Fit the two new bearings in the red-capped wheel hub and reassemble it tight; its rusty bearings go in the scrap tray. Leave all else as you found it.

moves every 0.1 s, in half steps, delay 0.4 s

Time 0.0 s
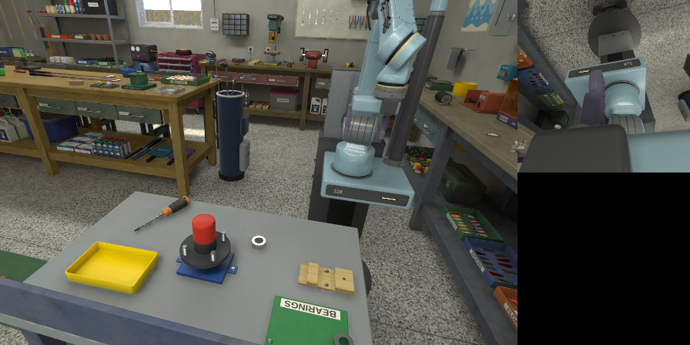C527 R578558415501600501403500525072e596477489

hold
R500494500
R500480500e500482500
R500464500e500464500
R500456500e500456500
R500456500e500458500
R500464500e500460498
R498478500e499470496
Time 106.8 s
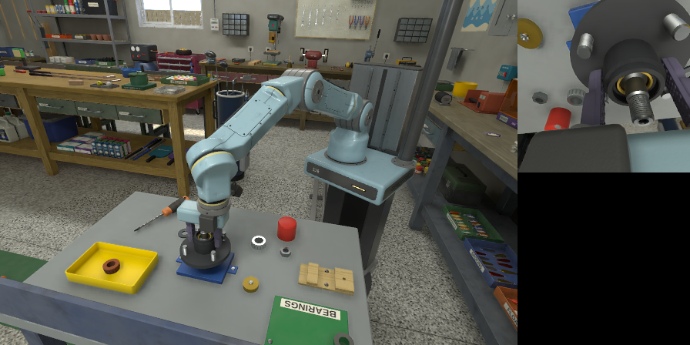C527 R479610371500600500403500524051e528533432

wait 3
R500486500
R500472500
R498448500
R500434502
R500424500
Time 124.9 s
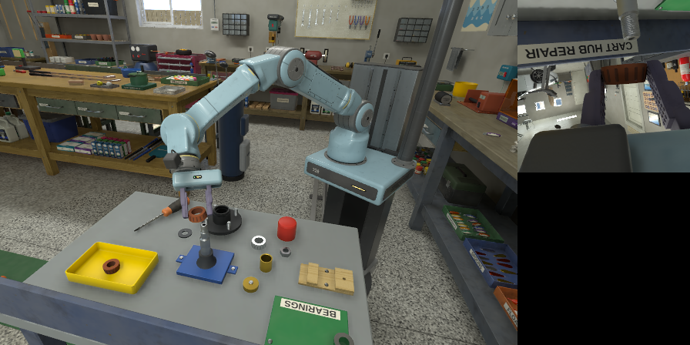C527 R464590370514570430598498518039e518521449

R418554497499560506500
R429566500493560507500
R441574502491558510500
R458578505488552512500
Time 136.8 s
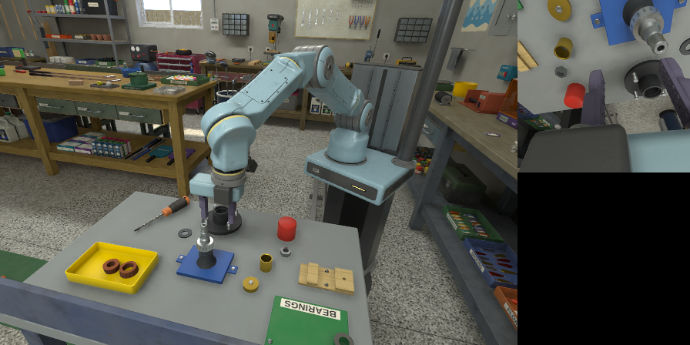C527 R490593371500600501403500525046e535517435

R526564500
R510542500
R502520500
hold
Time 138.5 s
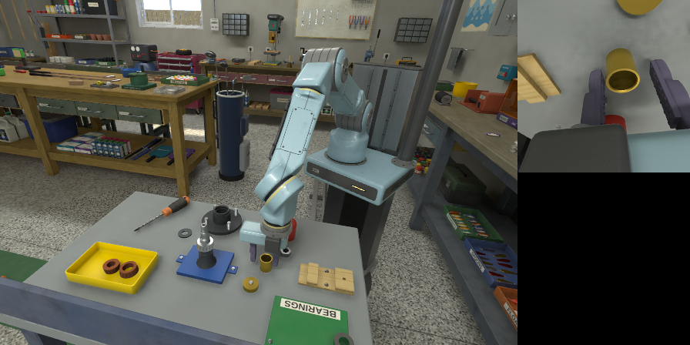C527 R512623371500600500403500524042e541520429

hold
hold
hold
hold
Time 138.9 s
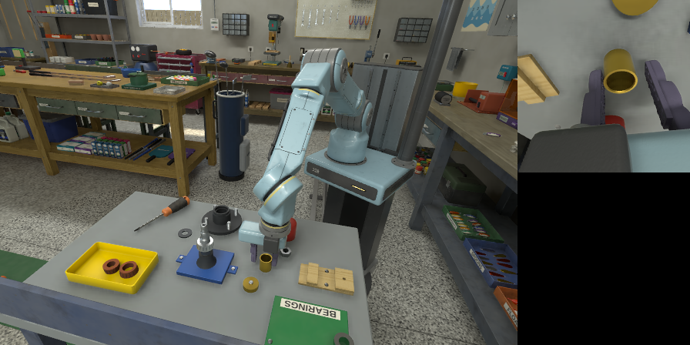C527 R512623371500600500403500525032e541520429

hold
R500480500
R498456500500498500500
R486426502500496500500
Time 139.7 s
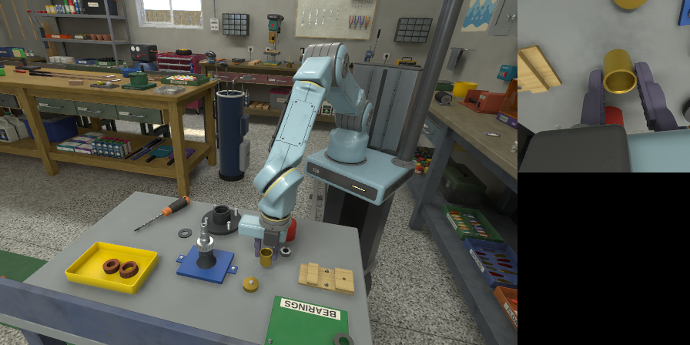C527 R512617371500600500403500523028e541518430

R408436505500494500500
R404458506500496500500
R407478503500496500500
R438502502500496500500
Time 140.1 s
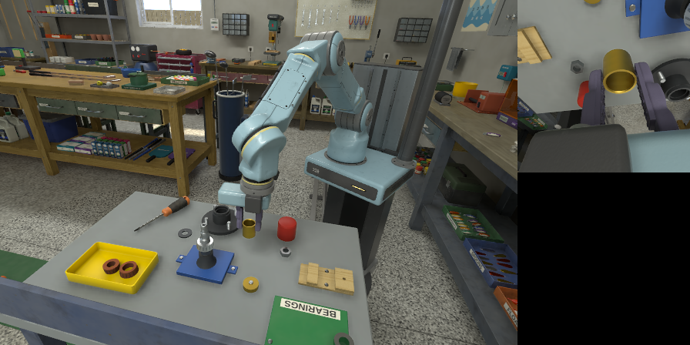C527 R499596371500600500402500519028e539512436

R466516502
R486512500
hold
hold
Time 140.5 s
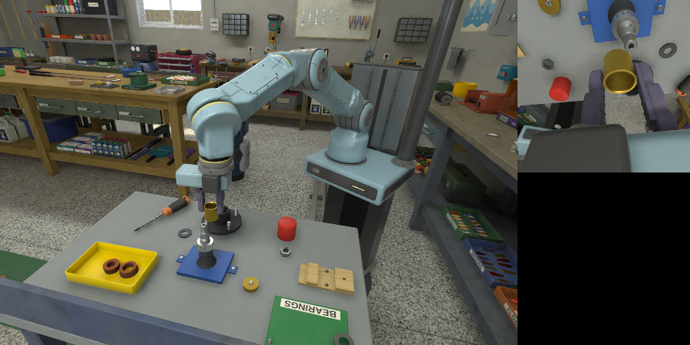C527 R479588372500600500401500515028e530521436

hold
R502510498
R502522498502500500500
R502536500
R500544500
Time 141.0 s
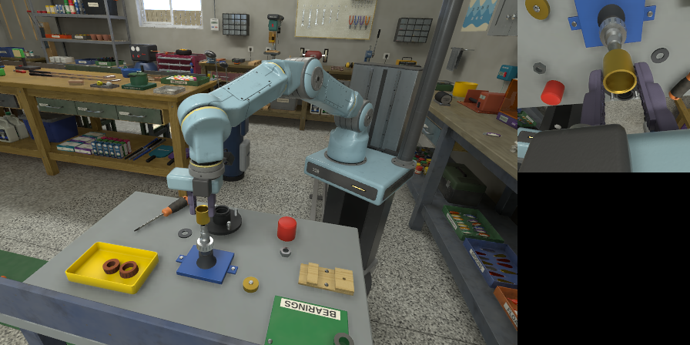C527 R476590373500600500401500515028e528526435

R500546500
R500548500
R500546500
R500542500
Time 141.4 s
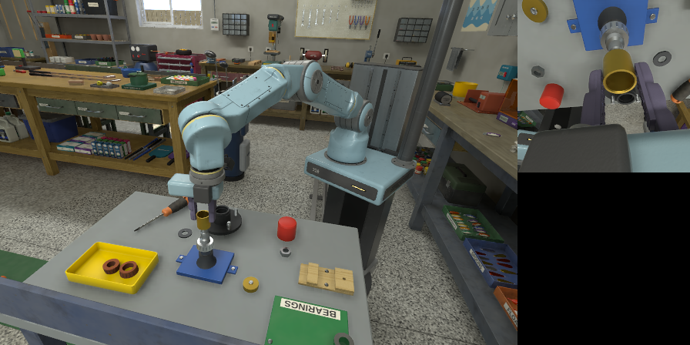C527 R477595372500600501401500515028e527528435

R500532500
R500524500
hold
hold
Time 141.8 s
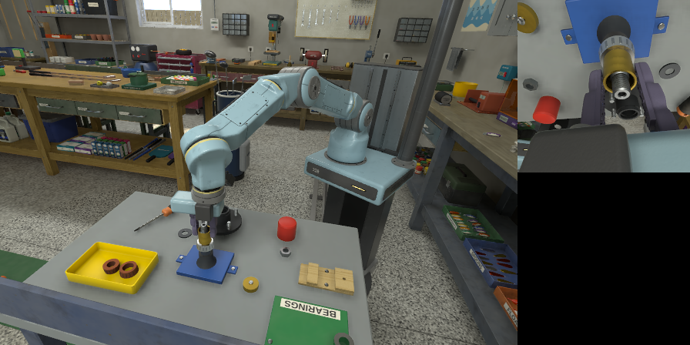C527 R477605372500600501401500515028e526532434

R500504500500498500514
R500500500
hold
hold
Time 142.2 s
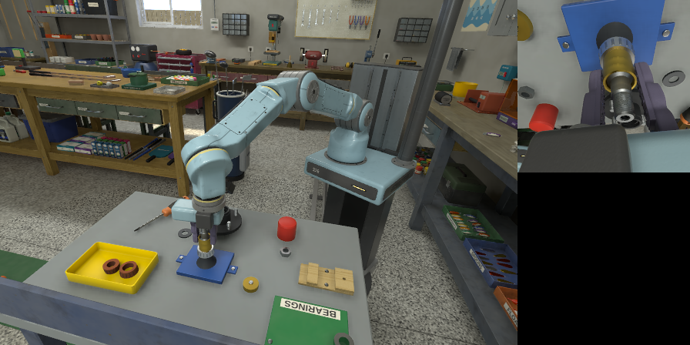C527 R477609372500600500401500515028e526534433

hold
hold
R508494499
R512486498
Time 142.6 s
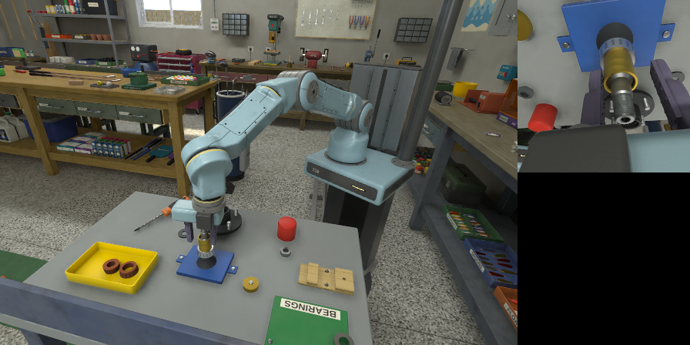C527 R477609372500600500401500514042e526534434

R510470498
R504456499
R500446500
R501444504
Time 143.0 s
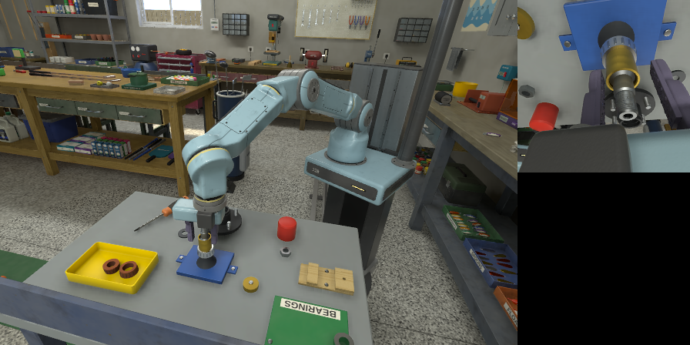C527 R478608372500600500401500514042e526533434

R503450520500502500500
R509460541500504500500
R513478565500506500500
R515494581500506500523
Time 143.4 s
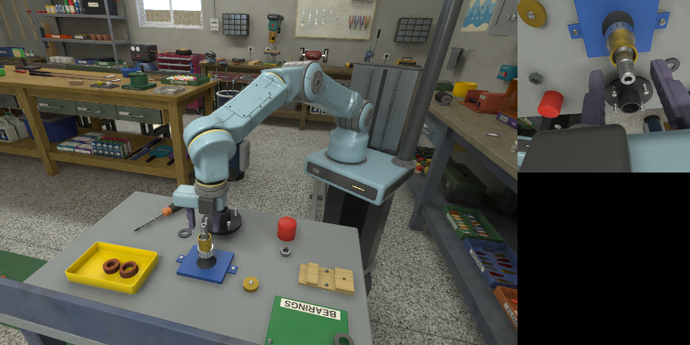C527 R478598372500600500401500514042e528528434

R517510588500504500500
R517524592500504500500
R519540588500506500500
R517552580502506500500
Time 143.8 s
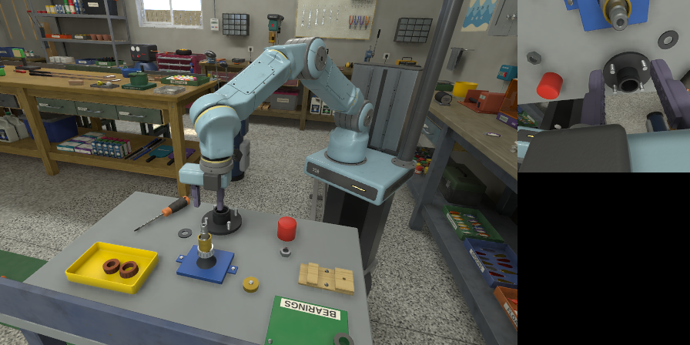C527 R480591383500600500402500517042e530515441

R512562563502506500500
R507566543500506498500
R504556524
R502538510500502500500
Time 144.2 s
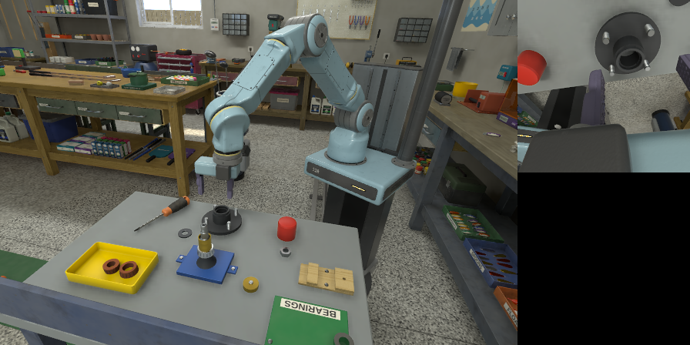C527 R484598402499600500402499521065e531502453

R500518502
hold
R500500500
hold
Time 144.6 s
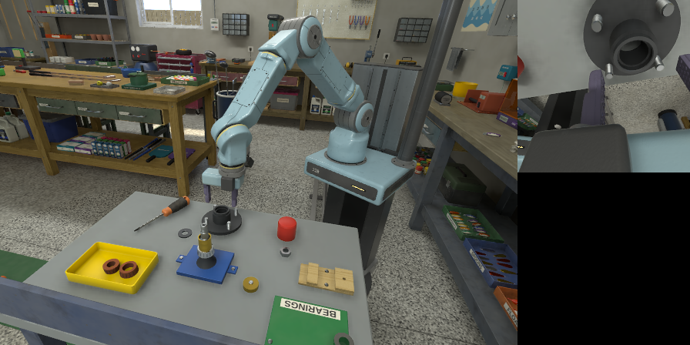C527 R486610411500600500403500525065e528503455

R500502500
R500512500
R498526500
R498536500
R498538500500498500500
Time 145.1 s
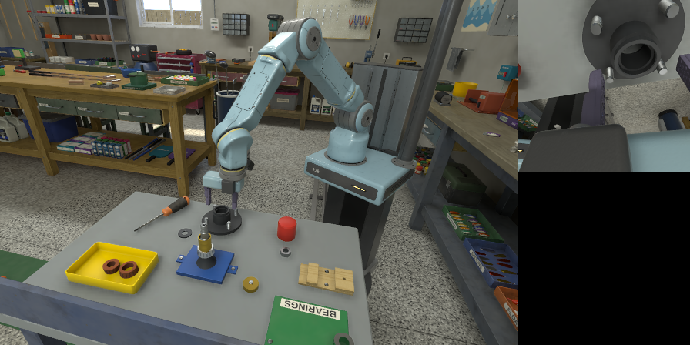C527 R486612411500600500403500525065e528504455

R496528501
R490516502
R490506502
hold
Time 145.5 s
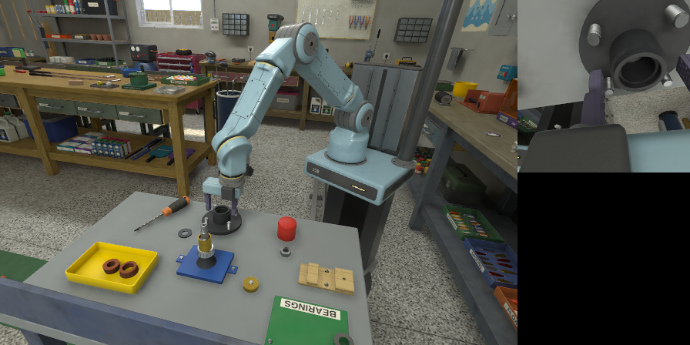C527 R486618411500600500403500525065e526507453

hold
R500500500500500500460
R500500500500500500460
R500500500500500500460
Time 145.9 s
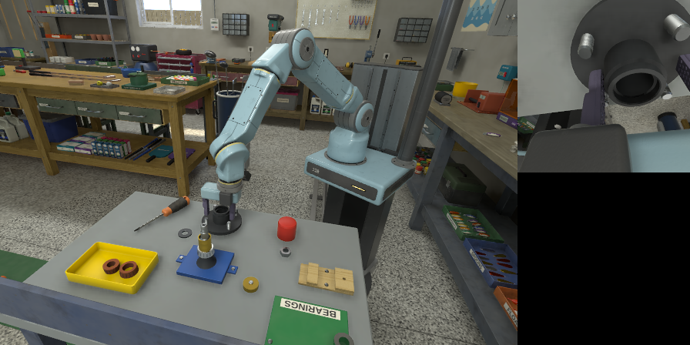C527 R484621411500600500403500524065e524510453

R500500500500500500460
R500500500500500500490
R500500500500500500490
R500500500500500500490
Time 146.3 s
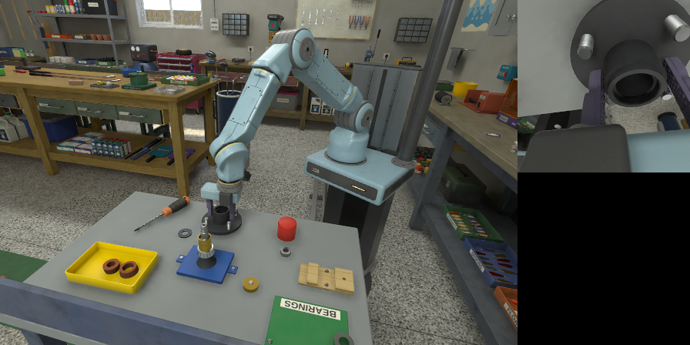C527 R484621411500600500403500524051e524510453

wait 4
R500484500
R500466500
R497434494
R497406484
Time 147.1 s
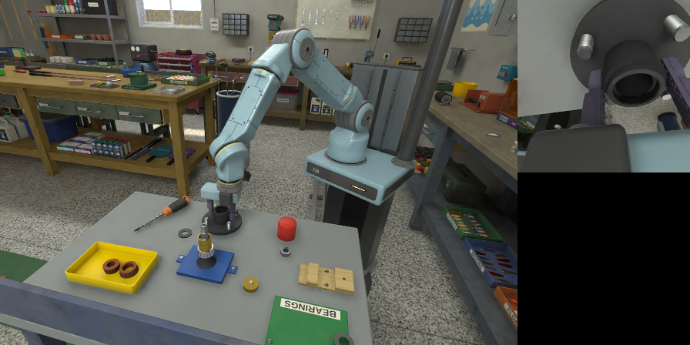C527 R484621411500600500403500524051e524510453

R496396466
R495398448500500502500
R492410430
R491424420
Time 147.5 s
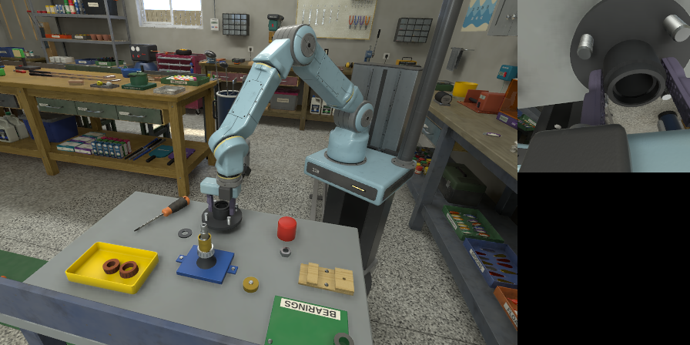C527 R484615411501600500403501524051e525507454

R489436409
R488450405
R488470413
R489484421
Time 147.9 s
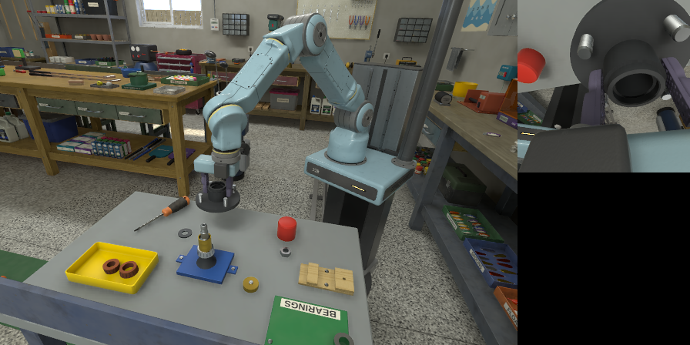C527 R483594400501600500403501524051e531502453

R492498440
R496510464
R498510486
R497502496
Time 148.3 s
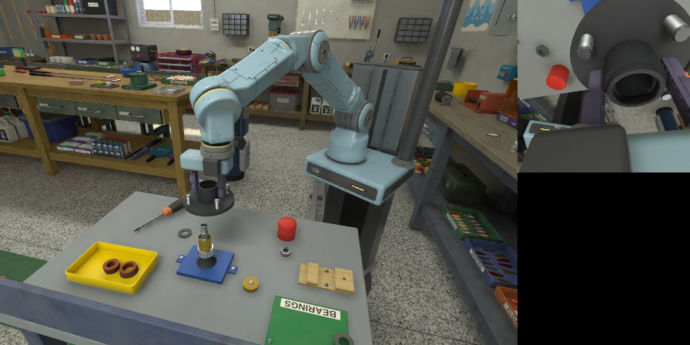C527 R480584380501600501403501524051e531513442

hold
hold
R498508502501500504500
R498522502
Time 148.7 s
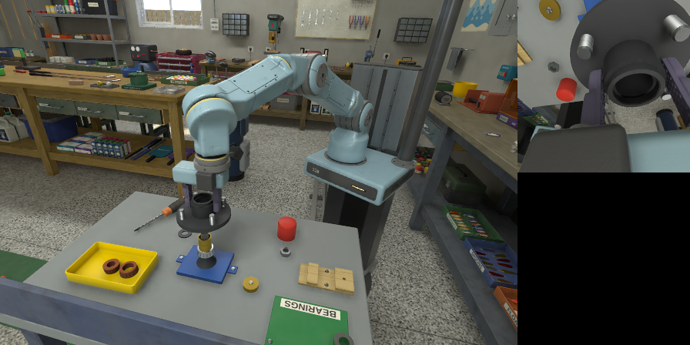C527 R480586371501600500403501524051e530524435

R500534500
R500542500
R500548500
R500550500
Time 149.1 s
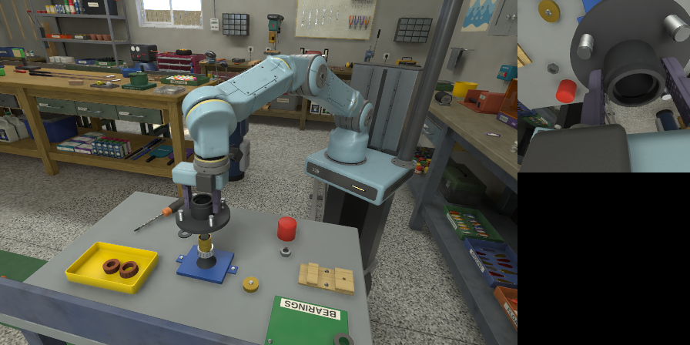C527 R479588371500600500403500524051e530524435

R500550502
R500546500
R500532500
R502518500
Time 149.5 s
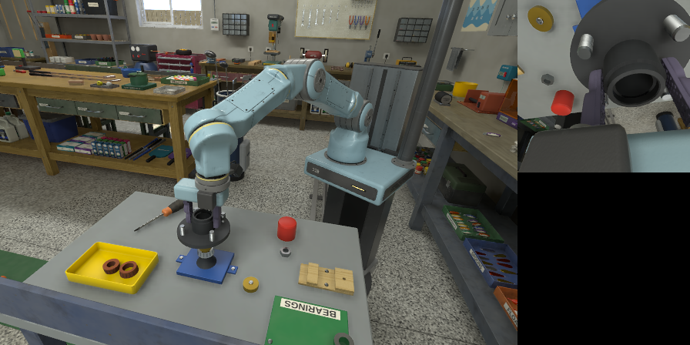C527 R479598371500600500403500524051e529527434

R500504502
R500504500500500502514
hold
hold
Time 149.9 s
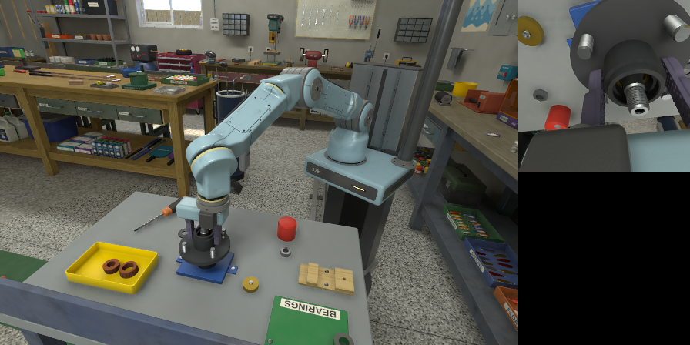C527 R479609371500600500403500524051e527532433

hold
R500502502
hold
hold
